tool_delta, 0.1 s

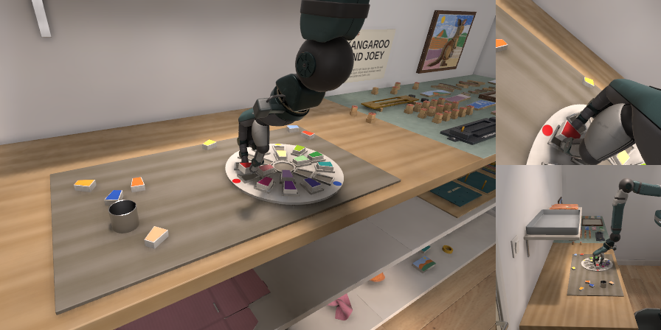R 14 270 504, -10 99 -3, -51 -3 86, 6, tips 16 32 124, 15 63 126, 7 44 67. Base. Camera 318, 2 48 88, 100 -4 0

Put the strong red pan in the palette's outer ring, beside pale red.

R497499506500502503494t501505499i501495498m500500500 B500500500
